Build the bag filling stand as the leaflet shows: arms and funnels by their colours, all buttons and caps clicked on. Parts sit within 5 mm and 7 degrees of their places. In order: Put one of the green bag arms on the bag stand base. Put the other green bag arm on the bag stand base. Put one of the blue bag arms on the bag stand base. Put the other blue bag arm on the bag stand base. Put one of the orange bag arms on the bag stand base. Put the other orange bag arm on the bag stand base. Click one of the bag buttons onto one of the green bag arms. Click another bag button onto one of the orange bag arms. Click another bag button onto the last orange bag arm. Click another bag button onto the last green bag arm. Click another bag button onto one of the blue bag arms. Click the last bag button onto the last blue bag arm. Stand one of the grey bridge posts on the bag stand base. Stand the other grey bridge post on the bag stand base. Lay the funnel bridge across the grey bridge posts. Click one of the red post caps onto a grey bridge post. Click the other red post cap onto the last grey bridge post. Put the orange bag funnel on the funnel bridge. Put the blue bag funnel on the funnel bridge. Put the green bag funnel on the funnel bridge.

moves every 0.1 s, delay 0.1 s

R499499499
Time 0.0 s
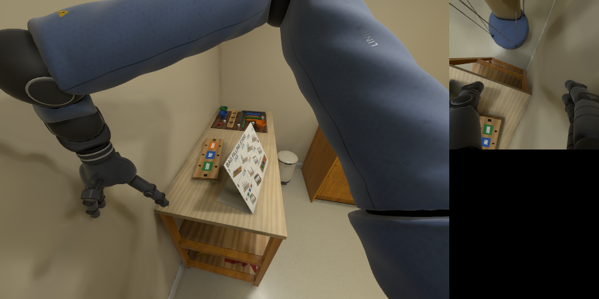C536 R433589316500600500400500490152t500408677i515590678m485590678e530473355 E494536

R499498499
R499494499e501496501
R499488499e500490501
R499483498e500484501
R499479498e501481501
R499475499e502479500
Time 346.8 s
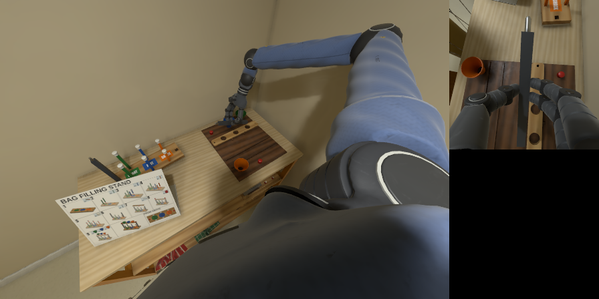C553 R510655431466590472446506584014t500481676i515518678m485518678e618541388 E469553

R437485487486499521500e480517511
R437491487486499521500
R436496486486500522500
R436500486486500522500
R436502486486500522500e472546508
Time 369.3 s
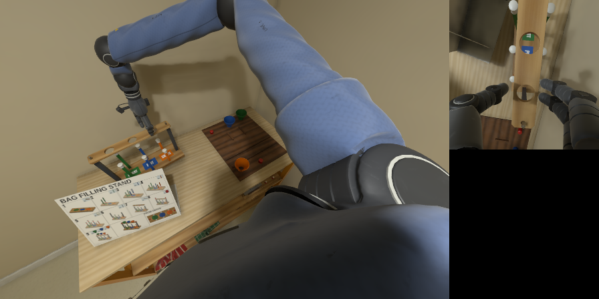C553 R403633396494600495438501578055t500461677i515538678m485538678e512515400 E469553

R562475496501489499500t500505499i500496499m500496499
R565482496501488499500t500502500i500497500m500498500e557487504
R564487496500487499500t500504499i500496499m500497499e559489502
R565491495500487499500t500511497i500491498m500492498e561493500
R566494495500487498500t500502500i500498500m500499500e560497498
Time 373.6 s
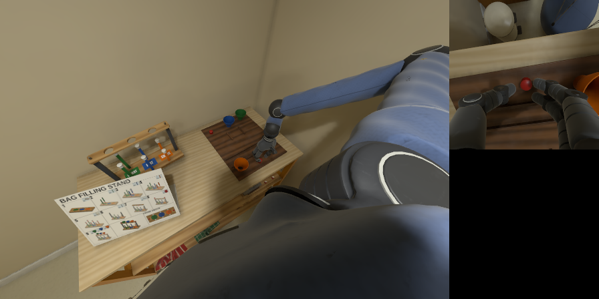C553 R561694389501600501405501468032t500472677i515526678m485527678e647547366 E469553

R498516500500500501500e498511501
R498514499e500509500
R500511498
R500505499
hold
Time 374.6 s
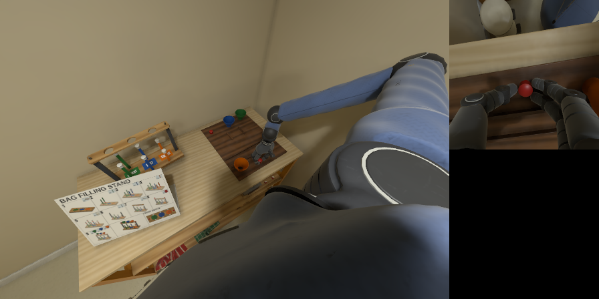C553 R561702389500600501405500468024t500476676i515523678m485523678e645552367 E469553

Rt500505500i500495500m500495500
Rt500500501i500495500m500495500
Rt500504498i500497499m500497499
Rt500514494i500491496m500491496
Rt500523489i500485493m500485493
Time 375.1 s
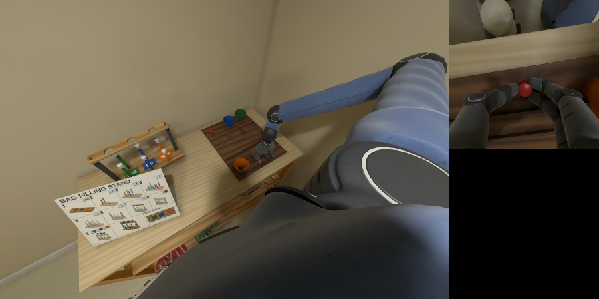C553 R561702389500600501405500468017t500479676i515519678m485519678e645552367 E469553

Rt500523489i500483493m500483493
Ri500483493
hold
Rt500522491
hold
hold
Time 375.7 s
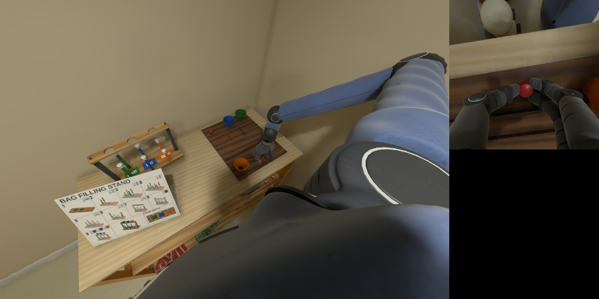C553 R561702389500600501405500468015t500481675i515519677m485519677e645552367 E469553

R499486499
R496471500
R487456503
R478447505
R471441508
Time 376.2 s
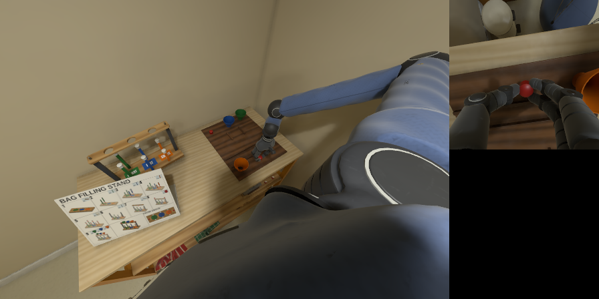C553 R557689391500600501405500468015t500481676i515519677m485519677e647549365 E469553

R467440509500499499500
R465440509
R466441509
R465440509e478482519
R465441509499499499500e475477521
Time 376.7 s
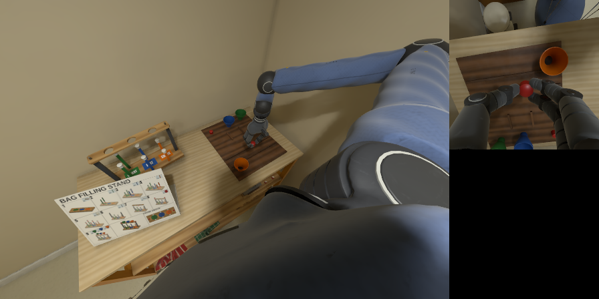C553 R542661395500600502406500467015t500481676i515519677m485519677e642544371 E469553

R462442509e473476522
R458444508e469475523
R454448506500499500500e463470523
R450451504e458465523
R447456502e452466523
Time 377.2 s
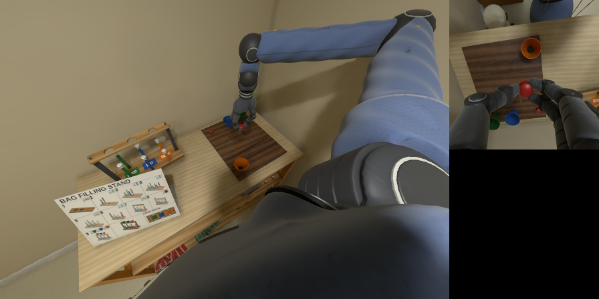C553 R522632400500600501406500466015t500481676i515519677m485519677e625530383 E469553

R444460500499499500500e450467521
R441466498
R439470497500499500500e444474518
R440477495e442463512
R440480494e443460507
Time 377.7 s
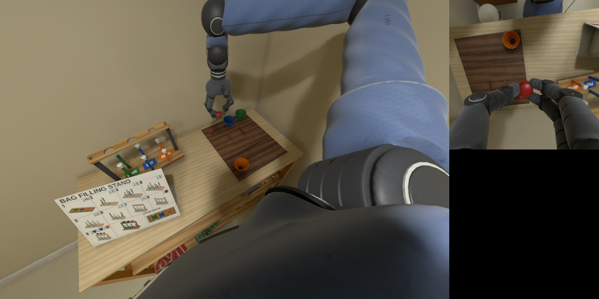C553 R492612401500600501407501464015t500481676i515519677m485519677e597512395 E469553

R439483492500499501500e443473507
R436487491e441486508
R434491491500499501500e438491507
R433494490
R433496489
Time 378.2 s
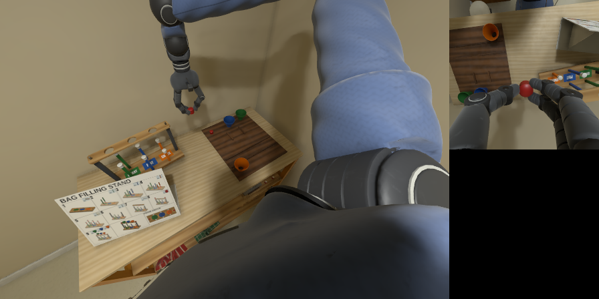C553 R459605398501600500407501463015t500481676i515519677m485519677e563497399 E469553

R434497487501499501500e437498499
R435499486e436485491
R436499486e437484487
R437499486500499501500e439495488
R436501485e440506489
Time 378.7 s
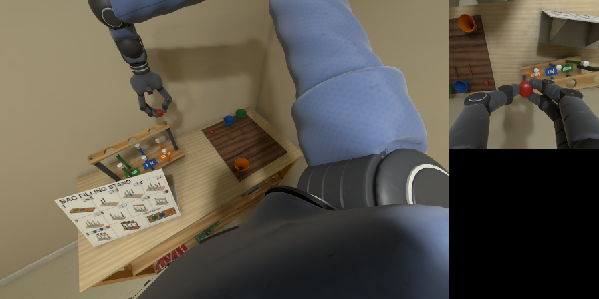C553 R423604393501600501408501462015t500481676i515519677m485519677e527491396 E469553

R435502484501499501500e438507486
R435503482501499501500e438507482
R435503480e440510480
R436504477e439512477
R439506474500499501500e440501468
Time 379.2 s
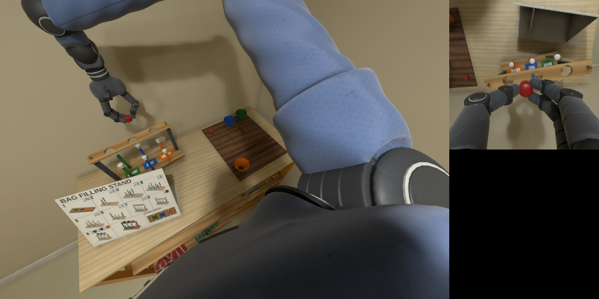C553 R389606385501600500408501461015t500481676i515519677m485519677e494493387 E469553

R441507471e442499464
R445510467501499501500e446509467
R449515462e449518470
R453520461e453523471
R456524461e455527471
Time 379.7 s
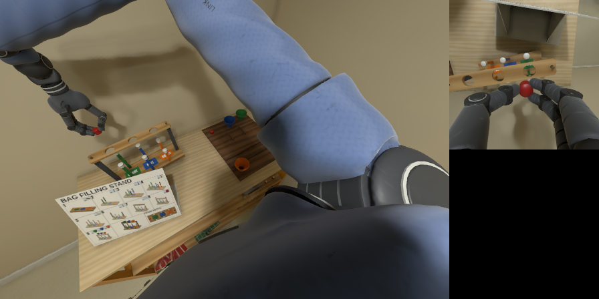C553 R356613367501600500409501459015t500481676i515519677m485519677e459498366 E469553

R467528469e465528478
R481529482e479525489
R494525493e490521498
R500517499500499501500e496514501
R502509500
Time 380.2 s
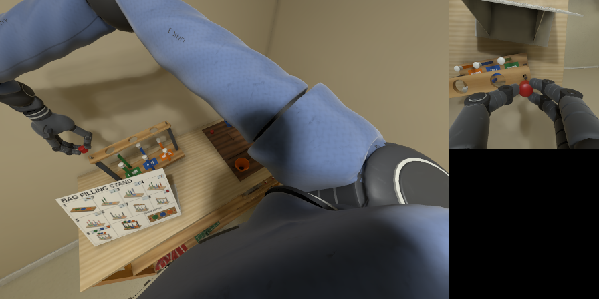C553 R344626357501600500409501459015t500481676i515519677m485519677e449508360 E469553

R502504500
hold
hold
hold
hold
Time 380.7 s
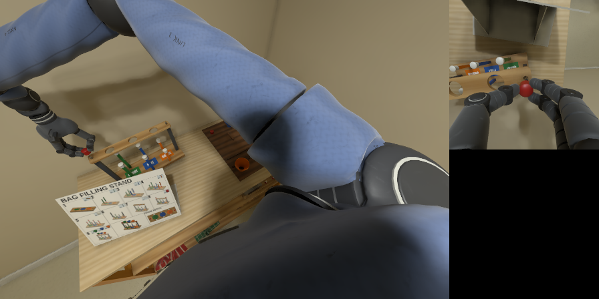C553 R344629357500600500409500458015t500481676i515519677m485519677e449509361 E469553

R501499499
hold
R502499499
hold
R501499499
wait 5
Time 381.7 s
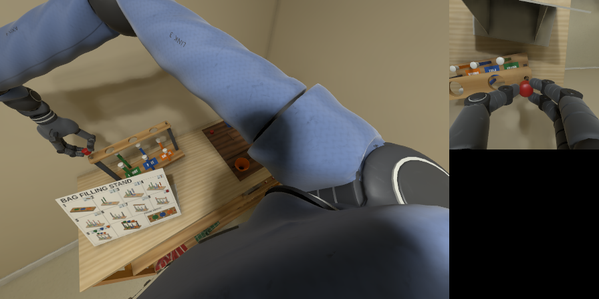C553 R344629357500600500409500458015t500481676i515519677m485519677e449509361 E469553

hold
R501500497500500501500
R502502495
R503502494499500501500
R502502494499500502500
R502502495
R502503495
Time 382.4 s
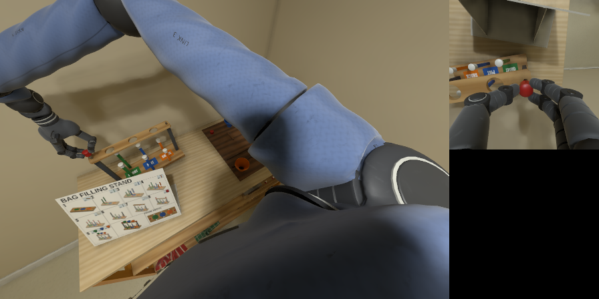C553 R345631355498600500409498458015t500481676i515519677m485519677e451510363 E469553

R501503496
R500504497
R500503498
R500503499
R500503499t500521491i500482493m500483493
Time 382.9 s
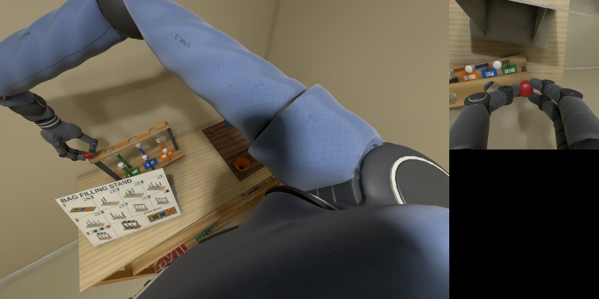C553 R345633354498600499409497458015t500481676i515519677m485519677e451512364 E469553

R501504499
R501504499
R501503499
R500503498
R500504498
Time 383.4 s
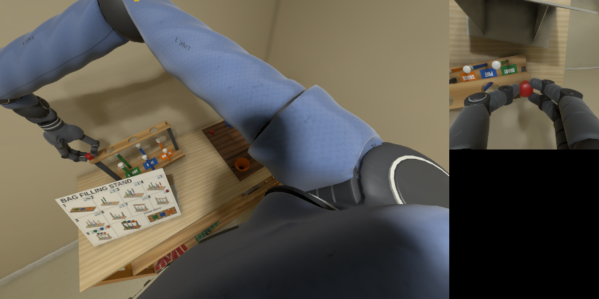C553 R345636354497600499409497458015t500481676i515519677m485519677e451513364 E469553

R501503499
hold
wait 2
Rt500511496i500491497m500491497
R500500498t500499500i500499500m500499500
Rt500499500i500501500m500501500
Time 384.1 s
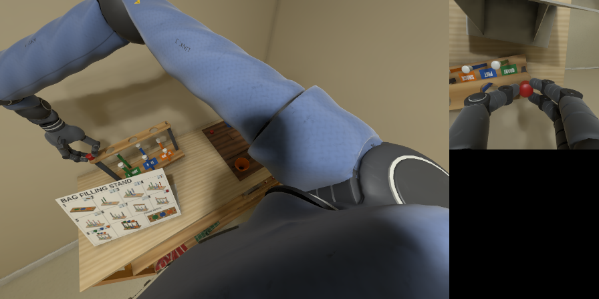C553 R345637355497600499409497458015t500481676i515519677m485519677e451514364 E469553

Rt500498500i500503500m500503500
Rt500498500i500503500
Rm500502500
hold
hold
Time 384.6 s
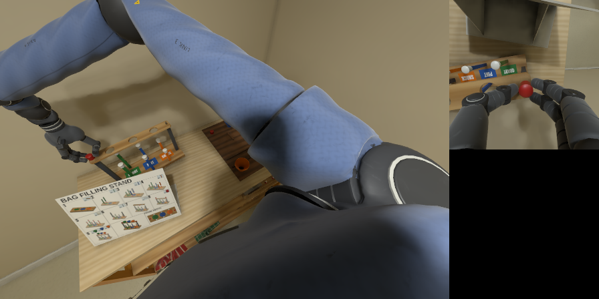C553 R345637354497600499409497458023t500477676i515523678m485522678e450514364 E469553

hold
R501498498
hold
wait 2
R501487499500500501500t500496500i500503500m500503500
R504474502500501501500m500504500
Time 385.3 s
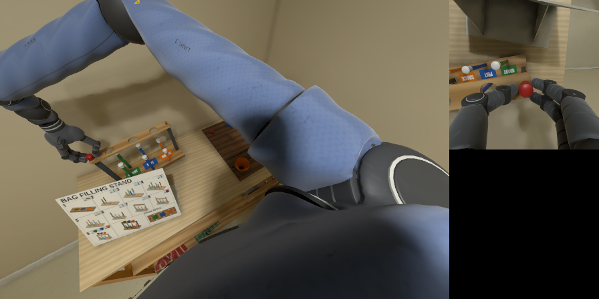C553 R345636354497600499409497458023t500477676i515523678m485522678e451514364 E469553

R517466513500503500500t500496500i500503500e518479510
R532466524500506500500e530477520
R544470532499510500500e541481529
R549475536499513499500
R551483538499515499500
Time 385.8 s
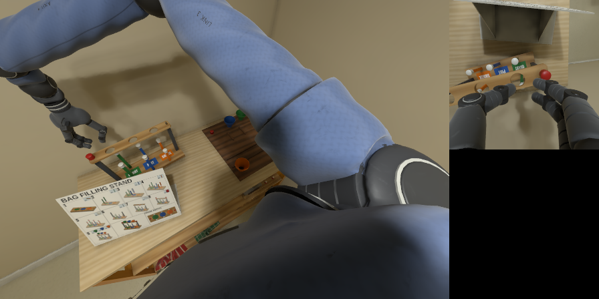C553 R359621365496600500405496469031t500472676i515526678m485526678e465503373 E469553

R550487538499516499500e547496529
R550491537499517499500e546497526
R550492537500517499500e546499524
R551495537500516498500e547502523
R551497537500516498500e546503520
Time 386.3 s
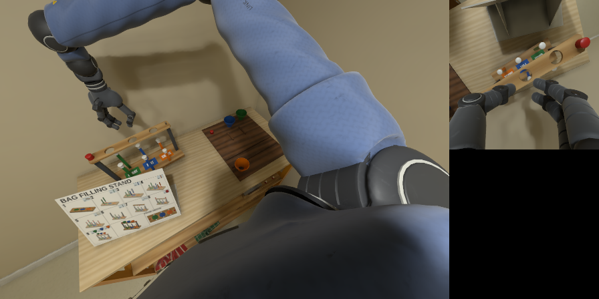C553 R386615386496600500400496499032t500472676i515526678m485526678e492500388 E469553

R551498538500516499500e544492513
R551498538500516499500e544488510
R551497537500516499500e544495511
R551500537499516499500e544504512
R551504538500517499500e543508511
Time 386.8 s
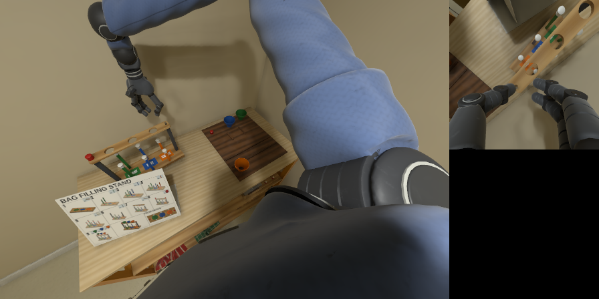C553 R414615406497600500404497528032t500472676i515526678m485526678e517497396 E469553

R550507538500516499500e542511510
R549511536500516499500e540515510
R548516536500516499500e538517509
R546522535500516499500e534519508
R544528532500516499500e533528509
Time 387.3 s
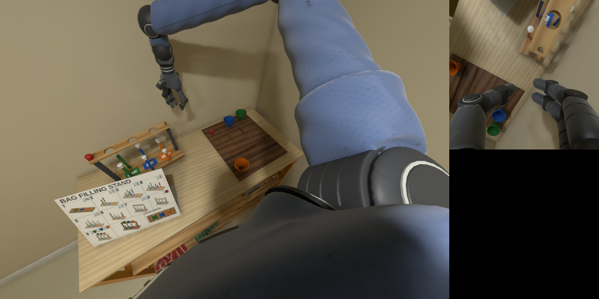C553 R440621427498600500417499556032t500472676i515526678m485526678e541502401 E469553

R542535530501517499500e530534509
R538540528501517499500e524535508
R533546524501516499500e517535507
R528550521501516500500e513534506
R525554518501516500500e510534505
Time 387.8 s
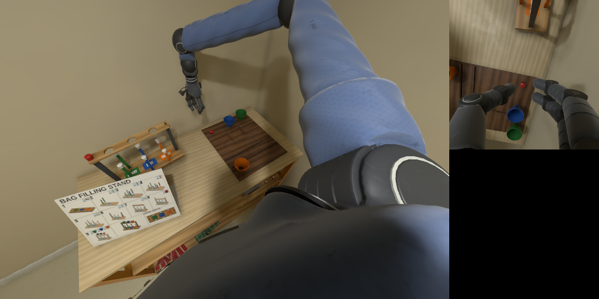C553 R461643442499600500438500578032t500472676i515526678m485526678e555517405 E469553

R522555515501516500500e505538505
R521557514501516500500e505539504
R520558515501515500500e503539503
R519556513501512500500e501538503
R515551511501508500500e497535503
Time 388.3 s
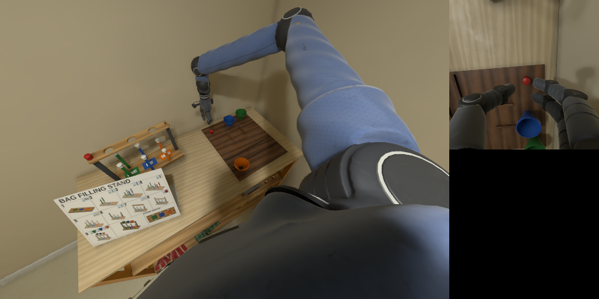C553 R474677452500600500464500593032t500472676i515526678m485526678e559539407 E469553

R509541506501504501500e496529501
R504533501e494525501
R500517500
R500512498501500500500
R499504499
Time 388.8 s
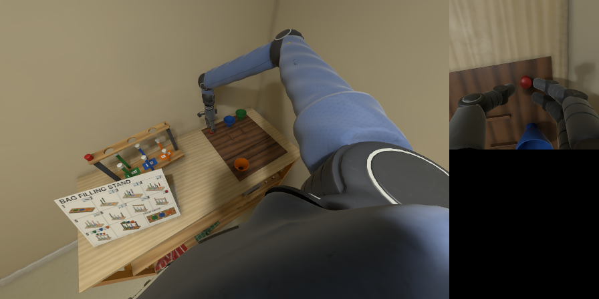C553 R477693454500600500468500595032t500472676i515526678m485526678e558549407 E469553

R499502498
R500500498
hold
hold
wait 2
R499498499
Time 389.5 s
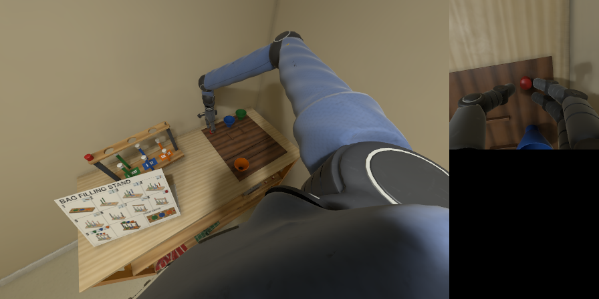C553 R477695454500600501468499595032t500472676i515526678m485526678e557550407 E469553

hold
R499498499
R499498498
hold
hold
hold
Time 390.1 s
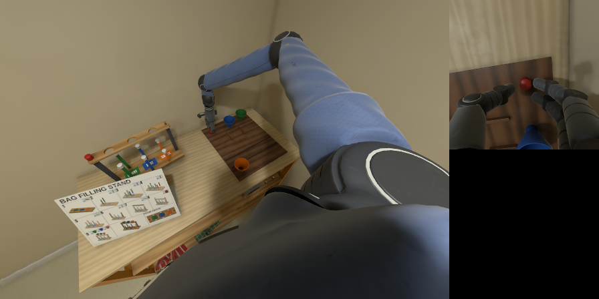C553 R477695454500600501468499595032t500472676i515526678m485526678e557550407 E469553

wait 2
R500506499
R500514499500500499500
R500517499
R499514499
R500508498
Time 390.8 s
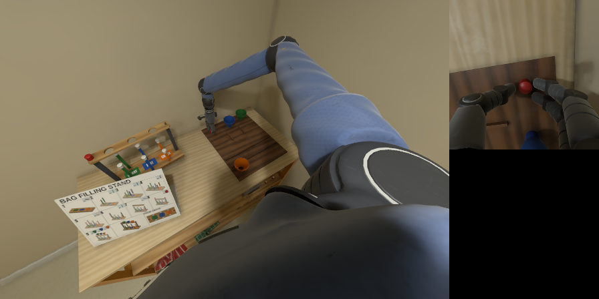C553 R477700455501600500468500595032t500472676i515526678m485526678e555553407 E469553

hold
hold
R499498498t500503500i500496500m500497500
Rt500504500m500496500
Rt500504500i500496500
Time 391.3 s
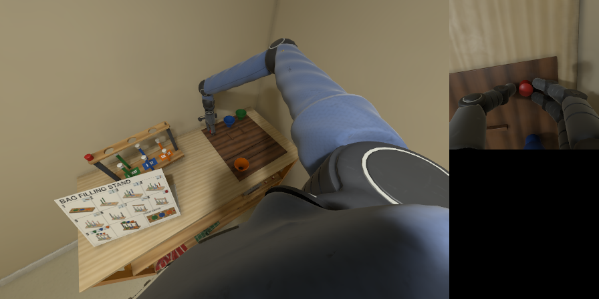C553 R477702454501600500468500595027t500474676i515524678m485524678e554555407 E469553

Rt500504500i500496500m500496500
Rt500504500i500496500m500496500
Rt500504500i500496500m500496500
Rt500499500i500499500m500496500
Rt500507497i500494498m500495498
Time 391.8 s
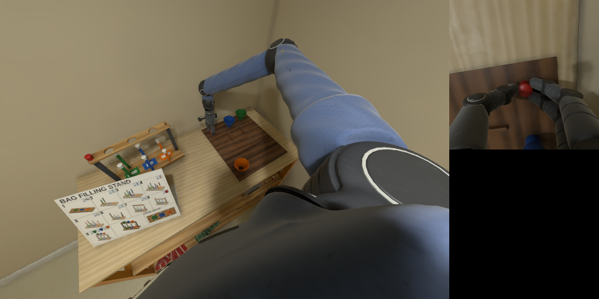C553 R477702454501600500468500595020t500478677i515520678m485520678e555555407 E469553

Rt500517493i500488495m500489495
Rt500518493i500487495m500488495
Rt500515494i500489496m500489496
Rt500515494
Ri500488496m500488496
Rt500516494
hold
R500496499t500517493i500487495m500487495
R499485498i500486495m500486495e498494501
